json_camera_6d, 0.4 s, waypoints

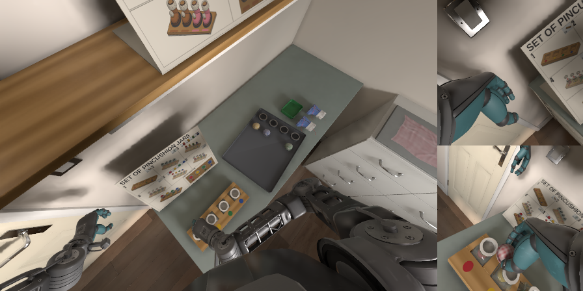R -68 373 656, 0 36 93, -89 -43 17, 34, tips 15 22 124, 24 71 125, 7 70 125, -10 43 56. L -449 305 592, -2 37 93, 58 76 -29, 29, tips 15 -25 124, 24 -69 125, 6 -69 126, -10 -40 66. Base. Head -19 69. Camera 871, 0 -36 -93
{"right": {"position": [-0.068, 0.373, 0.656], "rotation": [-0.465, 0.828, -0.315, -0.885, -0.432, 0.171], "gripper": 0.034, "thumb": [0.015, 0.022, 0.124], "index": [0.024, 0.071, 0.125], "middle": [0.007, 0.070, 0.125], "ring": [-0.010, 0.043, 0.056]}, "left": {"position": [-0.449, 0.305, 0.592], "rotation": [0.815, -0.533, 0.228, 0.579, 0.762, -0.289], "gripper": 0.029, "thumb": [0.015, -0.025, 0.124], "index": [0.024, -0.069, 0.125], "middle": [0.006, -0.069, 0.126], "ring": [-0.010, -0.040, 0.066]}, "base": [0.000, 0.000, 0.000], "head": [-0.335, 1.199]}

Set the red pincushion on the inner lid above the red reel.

{"right": {"position": [-0.097, 0.406, 0.653], "rotation": [-0.418, 0.849, -0.323, -0.909, -0.389, 0.153], "gripper": 0.019, "thumb": [0.016, 0.033, 0.122], "index": [0.023, 0.066, 0.124], "middle": [0.007, 0.064, 0.123], "ring": [-0.010, 0.042, 0.056]}, "left": {"position": [-0.449, 0.305, 0.592], "rotation": [0.815, -0.533, 0.227, 0.579, 0.762, -0.288], "gripper": 0.029, "thumb": [0.015, -0.025, 0.124], "index": [0.023, -0.069, 0.126], "middle": [0.006, -0.069, 0.126], "ring": [-0.010, -0.040, 0.066]}, "base": [0.000, 0.000, -0.001], "head": [-0.334, 1.199]}
